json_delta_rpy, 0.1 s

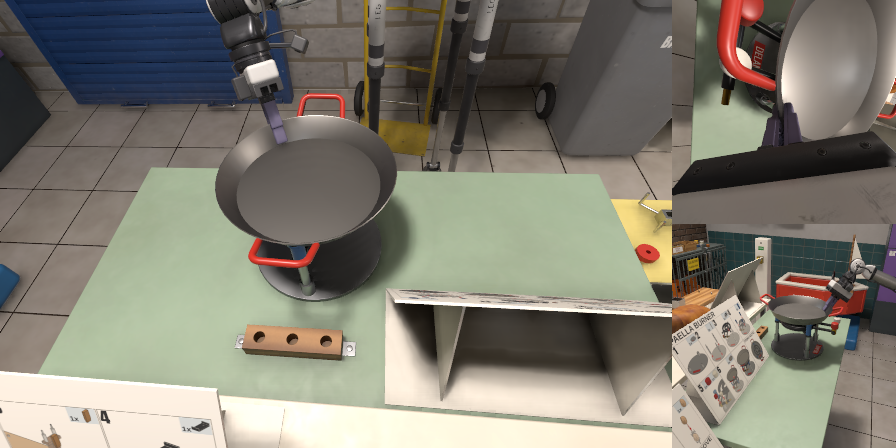R 724 -355 186, 47 24 -85, 75 39 53, 3. Base. Camera 1257 -210 616, -61 -7 -79, -3 100 -7

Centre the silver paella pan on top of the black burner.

{"arm": {"position": {"x": 0.6, "y": 0.5, "z": -1.3}, "rotation": {"roll": -0.9, "pitch": 2.0, "yaw": 0.0}, "grip": 0.20}}
